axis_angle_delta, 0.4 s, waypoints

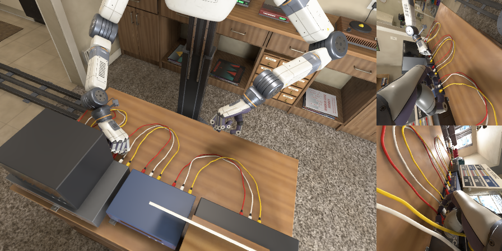R 586 -127 829, 54 4 -84, 9 99 11, 1, tips 17 34 107, 19 56 109, 7 45 63, -10 43 56, -22 42 51. L 437 243 963, 52 15 -84, -11 99 10, 18, tips 16 -24 107, 17 -70 108, 6 -44 75, -10 -40 66, -22 -39 59. Camera 916 187 1572, -60 -10 -79, -30 95 10

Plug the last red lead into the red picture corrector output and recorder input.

right position: 0.4 0.0 0.0; gripper: 0.0; thumb: 0.1 0.9 -0.4; index: 0.1 -0.8 -0.5; middle: 0.0 0.0 0.0; ring: 0.0 0.0 0.0; little: 0.0 0.0 0.0
left position: 0.0 0.0 0.0; gripper: 1.8; thumb: 0.0 0.0 0.0; index: 0.0 0.0 0.0; middle: 0.0 0.0 -0.1; ring: 0.0 0.0 0.0; little: 0.0 0.0 0.0
